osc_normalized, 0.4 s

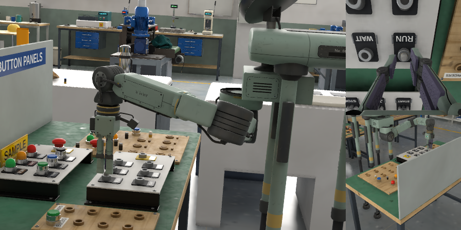R 586 230 79, 0 0 -100, 0 100 0, 26. Base. Camera 253 1642 532, 11 -97 -20, -99 -12 6

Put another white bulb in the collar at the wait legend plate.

[0.112, -0.419, 0.161, 0.000, 0.000, 0.000, 0.56, 0.000, 0.000, 0.000]
